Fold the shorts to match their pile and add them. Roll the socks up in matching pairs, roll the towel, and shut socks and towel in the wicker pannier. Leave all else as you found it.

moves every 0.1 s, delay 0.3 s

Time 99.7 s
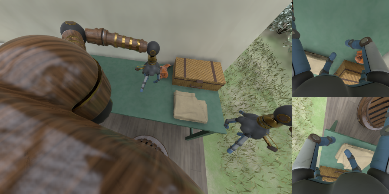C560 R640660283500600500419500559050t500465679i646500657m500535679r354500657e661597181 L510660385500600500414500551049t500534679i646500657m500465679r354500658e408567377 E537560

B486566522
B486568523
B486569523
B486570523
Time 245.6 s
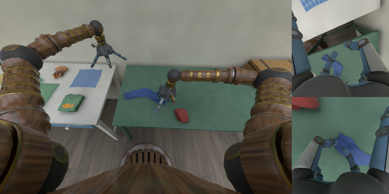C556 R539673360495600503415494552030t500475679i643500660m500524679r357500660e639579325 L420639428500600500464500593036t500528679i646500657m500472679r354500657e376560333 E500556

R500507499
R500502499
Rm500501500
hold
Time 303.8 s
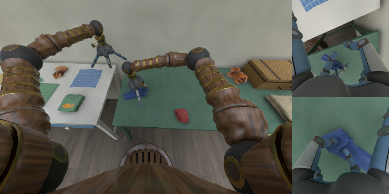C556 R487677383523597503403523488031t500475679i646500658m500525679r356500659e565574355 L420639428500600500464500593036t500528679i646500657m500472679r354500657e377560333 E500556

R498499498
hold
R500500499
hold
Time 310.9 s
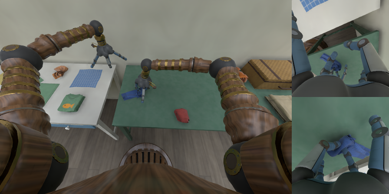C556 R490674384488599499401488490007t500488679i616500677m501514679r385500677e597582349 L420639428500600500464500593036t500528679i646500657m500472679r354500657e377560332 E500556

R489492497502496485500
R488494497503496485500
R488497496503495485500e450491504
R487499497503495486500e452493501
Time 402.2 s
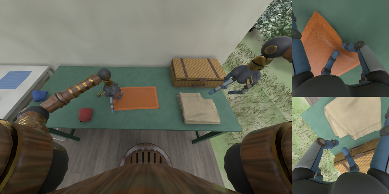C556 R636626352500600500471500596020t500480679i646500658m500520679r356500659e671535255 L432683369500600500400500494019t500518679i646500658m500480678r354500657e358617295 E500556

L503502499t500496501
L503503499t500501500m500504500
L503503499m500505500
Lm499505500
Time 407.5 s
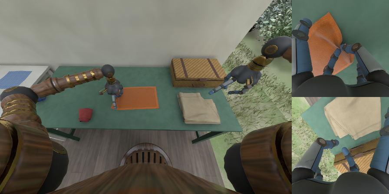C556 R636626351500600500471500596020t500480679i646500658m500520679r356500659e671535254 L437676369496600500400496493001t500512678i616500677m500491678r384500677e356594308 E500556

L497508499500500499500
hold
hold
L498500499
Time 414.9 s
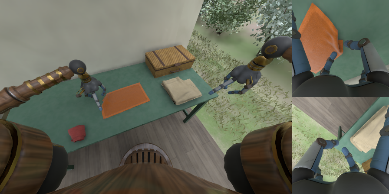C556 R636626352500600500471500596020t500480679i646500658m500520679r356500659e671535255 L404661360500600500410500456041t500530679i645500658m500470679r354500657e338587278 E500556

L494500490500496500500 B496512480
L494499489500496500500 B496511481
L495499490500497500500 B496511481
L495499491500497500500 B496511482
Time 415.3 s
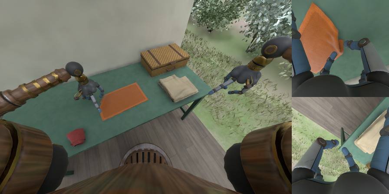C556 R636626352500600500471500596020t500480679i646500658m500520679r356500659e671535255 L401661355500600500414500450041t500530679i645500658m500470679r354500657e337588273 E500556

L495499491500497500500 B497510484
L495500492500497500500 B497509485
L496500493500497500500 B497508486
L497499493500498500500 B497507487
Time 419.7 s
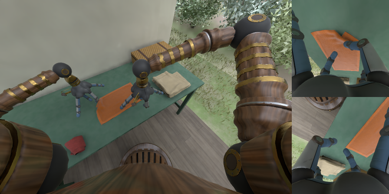C556 R493642335499600502459498591036t500472679i646500658m500528679r356500659e592541351 L399660347519598491408521534036t500528679i645500659m500472679r354500657e335586262 E500556

R454512480e449515505 L500503497499512496500
R454512480501498502500e449515502 L500504497499513497500
R454513480e449515499 L500505496498513497500
R454513480502499501500e447516496 L500505497498512497500
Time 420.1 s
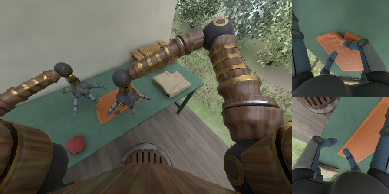C556 R472647326499600505457495590036t500472679i646500658m500528679r356500659e568546355 L399662346522596484418528550036t500528679i645500659m500472679r354500657e336587264 E500556

R455513480502498501500e448516493 L501506497498512497500
R455514480502498502500e452515491 L501508497498512497500
R456515480502498502500e452513488 L501511497498513497500
R456516480502498502500e454515486 L500513498497514498500
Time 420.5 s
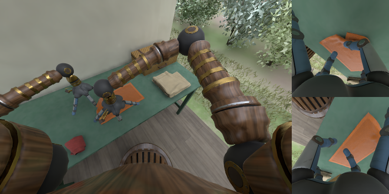C556 R452653318498600506456494589036t500472679i646500658m500528679r356500659e545553354 L398665345524594477430533564036t500528679i645500659m500472679r354500657e337588267 E500556

R456517481503498503500e455517484 L501516498497514499500e504505512
R460517482e459517483 L501517498498513499500
R476510488501499502500 L501510498499508499500
R493503495
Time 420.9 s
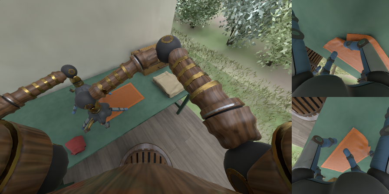C556 R432660309497600508453491588036t500472679i646500658m500528679r356500659e523558349 L398669344523592469446538575036t500528679i645500659m500472679r354500657e339590272 E500556

L501499499500500501500
R502498500
hold
L501503499
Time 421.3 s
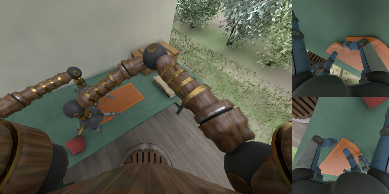C556 R421665304495599510452489587036t500472679i646500658m500528679r356500659e512563344 L399674343520591464457541580036t500528679i645500659m500472679r354500657e341592276 E500556

L501506499
L501507499
L501507500
L501508500
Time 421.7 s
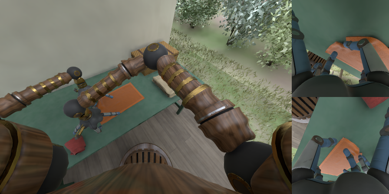C556 R421665304494599510452488587036t500472679i646500658m500528679r356500659e512563344 L398675343520591464456541580036t500528679i645500659m500472679r354500657e340592276 E500556

L501508499
L500505499
L498501500
L495500500
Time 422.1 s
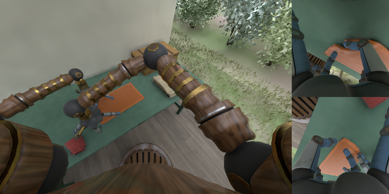C556 R421665304494599510452488587036t500472679i646500658m500528679r356500659e513563344 L398678344520591464456541580036t500528679i645500659m500472679r354500657e341594276 E500556

L493499500t500502501
L491499501t500503501
L490499502
L490499502
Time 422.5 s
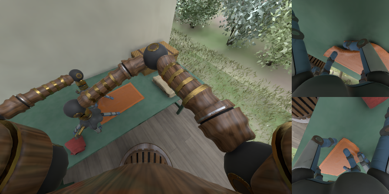C556 R421665304494599510452488587036t500472679i646500658m500528679r356500659e512563344 L397680344520591464456541580034t500526678i645500659m500472679r354500657e341595276 E500556

L491499502t500503501
L492500503501500501500t500503502
L493500503
L494500503502500501500
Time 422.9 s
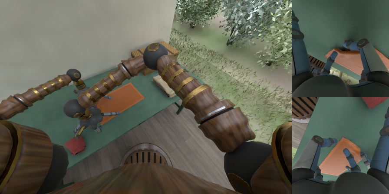C556 R421665304494599510452488587036t500472679i646500658m500528679r356500659e513563344 L393680345520591464456541580035t500527678i645500659m500472679r354500657e341594275 E500556

L494500503502500502500t500504502e499496501
L493500503502500502500e499495501
L494500504502500501500
L494500504502500501500t500505501
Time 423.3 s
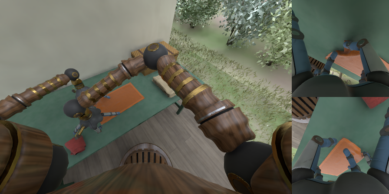C556 R421665304494599510452488587036t500472679i646500658m500528679r356500659e512563344 L389680346519592465456540580035t500526679i645500659m500472679r354500657e340594275 E500556

L495500504
L497500502501500501500
Lt500504502
hold
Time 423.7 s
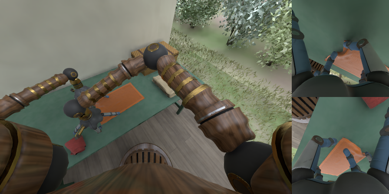C556 R421665304494599510452488587036t500472679i646500658m500528679r356500659e512563344 L386680348517593468455536582035t500527679i645500659m500472679r354500657e340592274 E500556

hold
R497503504500499500500 L501500499502498501500
R493506509 L502501499503497502500
R492508511499498499500 L502501499504496502500
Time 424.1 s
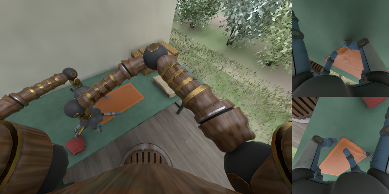C556 R421665304494599510452488587036t500472679i646500658m500528679r356500659e512563344 L385680349516594469455535582036t500528679i645500659m500472679r354500657e340592274 E500556

R493509510 L502501498504496502500
R493509509499499500500 L502501498504496502500
R494509508499498500500 L503501498504496502500
R495510508 L503501498504496502500
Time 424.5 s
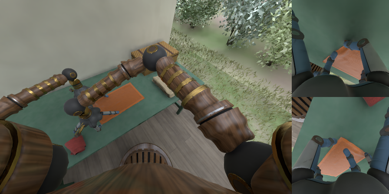C556 R418667308495599509450489586036t500472679i646500658m500528679r356500659e512565344 L385681349515595473451531582036t500528679i645500659m500472679r354500657e339592272 E500556

R495510507500498500500 L503501498504496503500
R495510505500498500500e493506496 L503502498505497503500
R497511503499498499500e493505496 L503502498505497503500
R498512503498498499500 L503502498506496504500
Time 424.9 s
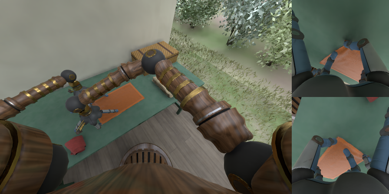C556 R415672312496600508448491585036t500472679i646500658m500528679r356500659e511569343 L385681349514597480445524580036t500528679i645500659m500472679r354500657e338593268 E500556

R497512503498499499500 L503502498507496505500
R497512503498499499500 L503502498507496506500
R498512502498499499500 L503502498507496505500
R500508500 L503501499505498503500e500500496
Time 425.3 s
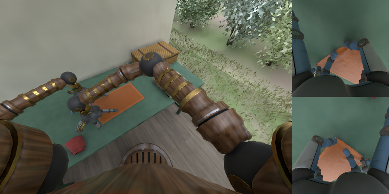C556 R413677314497600506445494584036t500472679i646500658m500528679r356500659e509571342 L386681349509599488440515578036t500528679i645500659m500472679r354500657e338593264 E500556

hold
L502501499
Lt500501501
hold
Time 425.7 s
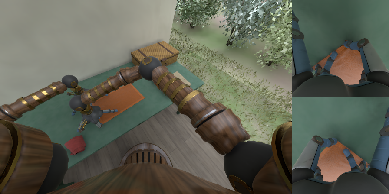C556 R412682315499600503444497583036t500472679i646500658m500528679r356500659e508576340 L386682349502600498435503576037t500529679i645500659m500472679r354500657e337594260 E500556

hold
R502499499 Lt500501500
hold
R502500500 Lt500500501
Lt500500501
Lt500499500
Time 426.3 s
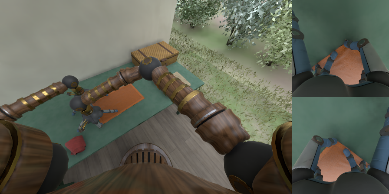C556 R412682315498600503444497583036t500472679i646500658m500528679r356500659e508576341 L386682350502600498435502576037t500529680i645500659m500472679r354500657e337593260 E500556

hold
R501500499
R501501499
R501502499 L502502498
R501503499
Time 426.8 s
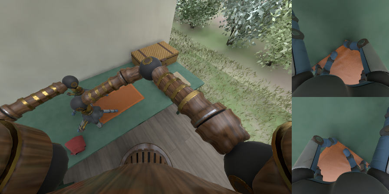C556 R413682315498600503445497583036t500472679i646500658m500528679r356500659e508576341 L386683349502600498435502576036t500528679i645500659m500472679r354500657e337593260 E500556

R501504500
R501504500t500499501m500499500 L501502499m499500500
hold
Lt500501500
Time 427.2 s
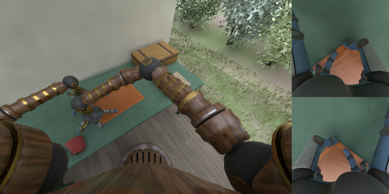C556 R412683315499600503444497583036t500473678i646500658m500528679r356500659e508577341 L386683350502600499435502576036t500528679i645500659m500472679r354500657e337594260 E500556

Rt500498501
L502502498
hold
Rt500498502
hold
Rt500503501m500495500r498500498 Lt500496500m500505500
R500504501t500504500 L502502498
R499503502t500499500m500495500 L503502497m500505500
Rm500494500 L503502497t500497501m500506500
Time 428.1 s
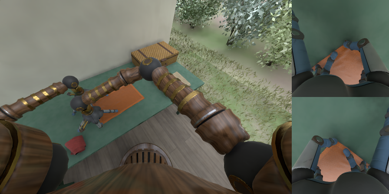C556 R412683315499600502444497583035t500473679i646500658m500528679r356500659e508577341 L386683350502600499436502576036t500528678i645500659m500472679r354500657e337594260 E500556

R500503501m500495500 L503502497t500497501m500506500
Rt500498501m500495500 L503502497t500497501m500503500
R500503500m500494500 L502503497t500496500m500500499
R500503501t500499501m500494500 L502502497t500496500
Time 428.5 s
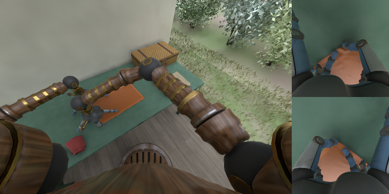C556 R412683316499600503445497583028t500475678i646500658m500523679r357500660e507577341 L387683349502600498436503576027t500523678i645500659m500476679r354500657e337594260 E500556

R500503501501499500500m500493499 L503502497499500499500t500496501
R501503500502499501500m500493499 L503502497498500499500t500496501
R501503500503500502500m500493499 L503501497497500498500t500497501
R501502500504500503500m500494499 L503502497496500497500t500496500
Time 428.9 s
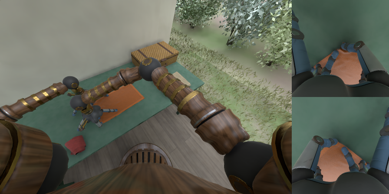C556 R411683317498600503445497583025t500474678i646500658m500518680r357500660e507577340 L387683348502600498435503576019t500517678i645500659m500479678r354500657e337594259 E500556

R500503501504500503500m500494499 L503502497496500497500t500496500
R500503501504500502500m500494501 L502502497497500497500t500497501
R501502501504500502500m500494502 L502502498497500497500t500497501
R501503500504500502500m500493501 L502502498497500498500t500497501
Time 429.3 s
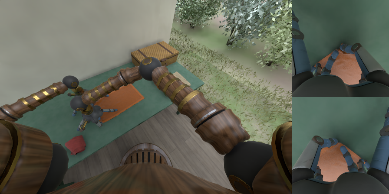C556 R411683317496600506444493583018t500474678i646500658m500511679r357500660e508576341 L388683348505600495436507576013t500511678i645500659m500478678r354500657e337594261 E500556

R501503500504500503500t500502500i499500501m500494496 L502502498496500498500t500497502
R502503500504500503500t500507497i494500505m500488491r501500500 L501502499496500497500t500498502m500501499
R502503500503500502500t500510495i492500506m500483488r505500504 Lt500498498i499500500m500509496r503500503
R501502500t500508496i492500506r508500506 Lt500495494i495500504m500517492r507500506
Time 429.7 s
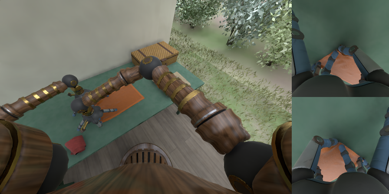C556 R411682317493599510444488582011t500475678i646500658m500505681r357500660e508575341 L388683347508599491436512576007t500504678i645500659m500478679r354500657e337595262 E500556

Ri492500506r506500505 Lt500492493i492500507m499521490r508500506
R501501499i492500506r504500503 Lt500492494i493500506r508500506
Ri492500505r502500501 Li494500504r508500506
R501499499i492500505 L501498499i495500504r508500505
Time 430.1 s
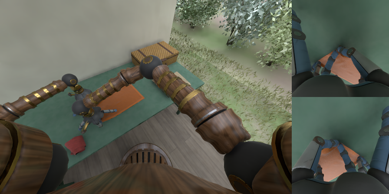C556 R411683317491599514445483582001t500479676i638500663m500499677r365500667e508575341 L388683347511599487436517575002t500501677i641500662m501479678r356500660e338595263 E500556

R502494500i492500505 L502492499i497500502r508500505
R503488500i492500505r504500503 L503486500r508500505
R504484501i491500505r506500503 L504482501r508500505
R505484502i492500504r504500502 L505482502i498500501r508500505
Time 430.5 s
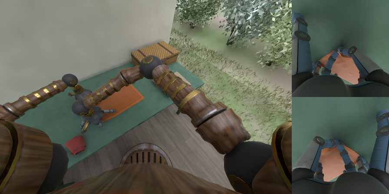C556 R411683317491599514445483582001t500479676i629500670m500499677r370500670e508575341 L388683347511599487436517575001t500502677i630500671m501481678r367500667e338595263 E500556

R507485503r499500499e504490503 L507484504r509500504
R509486505i496500502e506488504 L509486505i497500502r507500503
R510488506i498500501e507492504 L511488506i496500502r506500502
R511490507 L511490507
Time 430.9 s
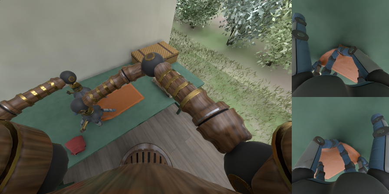C556 R412677318490599514445483582001t500479676i619500676m500499677r377500675e511572343 L389677348511599487436517575001t500502677i629500671m501481678r376500673e337592263 E500556

R513492508 L512492508i498500501
R514494509 L514494508i497500501
R514495509 L515495509i496500502
R514497509 L514497509
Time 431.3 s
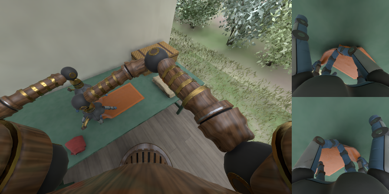C556 R416672321490599514445483582001t500479676i616500677m500499677r376500674e515568345 L393672351511599487436517575001t500502677i624500674m501481678r384500676e338590268 E500556

R514500508 L514500509i496500502
R513503509e510500504 L514502509
R513506509e509500503 L514505508e506503516
R514506508 L513506508i498500501
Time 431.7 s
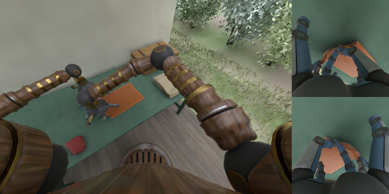C556 R421670325490599514445483582001t500479676i616500677m500499677r376500674e521566348 L398670354511599487436517575001t500502677i621500675m501481678r385500677e339590274 E500556

R513507508 L512507508
R512509507 L512508507
R511509507 L511509507
R511510506 L510510506
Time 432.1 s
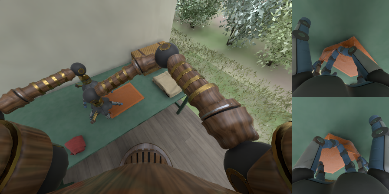C556 R427672330491599514445483582001t500479676i616500677m500499677r376500674e527565350 L404672359511599487436517575001t500502677i618500676m501481678r385500677e342591280 E500556

R510512505 L510512505
R508512505 L508511504
L505506502
R502501500
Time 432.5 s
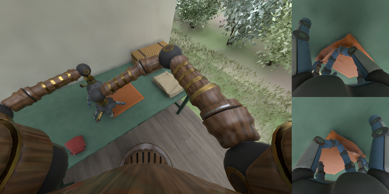C556 R431676333491599514445483582001t500479676i616500677m500499677r376500674e531568351 L409676363511599487436517575001t500502677i617500677m501481678r385500677e344594285 E500556

hold
hold
hold
hold
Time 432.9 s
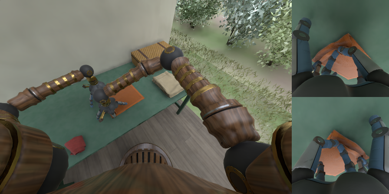C556 R433680334491599514445483582001t500479676i616500677m500499677r376500674e532570351 L411680364511599487436517575001t500502677i617500677m501481678r385500677e346596287 E500556

L502499499
hold
hold
R504498501e500497500 L505497501
R508496504 L508496504
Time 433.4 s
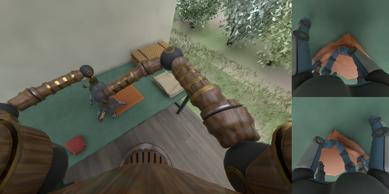C556 R433680335491599514445483582001t500479676i616500677m500499677r376500674e532570352 L411679364511599487436517575001t500502677i617500677m501481678r385500677e346596287 E500556

R510496506 L509497506
R510497505 L509498505
R509498505 L509498505
R508499505 L509499505
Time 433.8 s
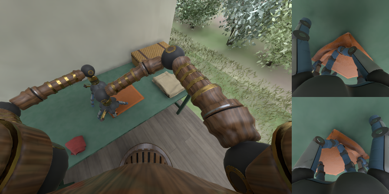C556 R435680336491599514445483582001t500479676i616500677m500499677r376500674e534569352 L412680365511599487436517575001t500502677i617500677m501481678r385500677e347596289 E500556

R508500505 L509500505
R509501505 L509500505
R510502506 L509501505
R509502505 L508502505
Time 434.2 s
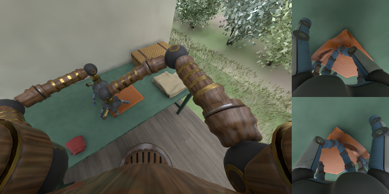C556 R438679338490599514445483582001t500479676i616500677m500499677r376500674e538569353 L416679368511599487436517575001t500502677i617500677m501481678r385500677e349597292 E500556

R505501502 L505501503
R502500500e499499500
Re498497500
hold
